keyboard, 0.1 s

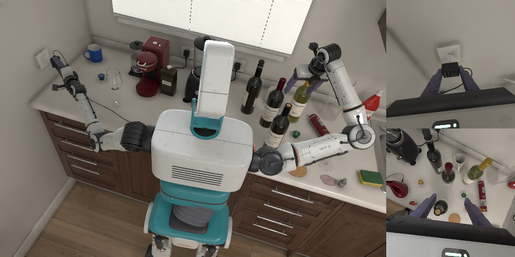R 515 774 953, -1 94 34, 100 0 2, 90. L -631 955 1269, -62 0 79, 0 -100 0, 53. Base. Camera 1114, 6 74 67, 100 -8 0

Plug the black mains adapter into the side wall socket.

L> a4 w1 x9
